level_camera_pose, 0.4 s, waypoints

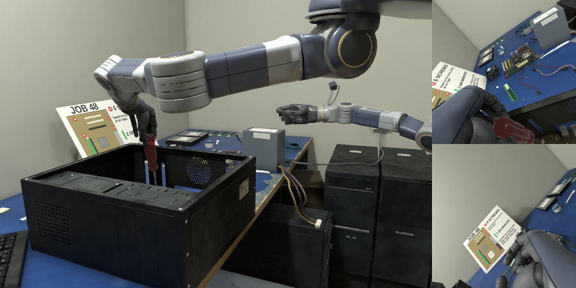R 232 185 1222, -85 5 -52, -52 -1 85, 8, tips 18 31 106, 18 63 108, 7 44 74, -10 40 66, -21 39 60. L -195 215 945, 6 99 12, -16 13 -98, 23, tips 14 -29 124, 20 -68 125, 4 -66 125, -13 -62 121, -28 -65 109. Base. Camera 411, 0 24 97, 100 2 0
R558546555415505448448499585008t500500500i500500500m500500500r500500500l500500500 L451554486506599512484513402023t500500500i500500500m500500500r500500500l500500500 B500500500

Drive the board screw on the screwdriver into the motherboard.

Rt500499500 L452553486505599513544509411007t503463483i500527489m501512495l500499500
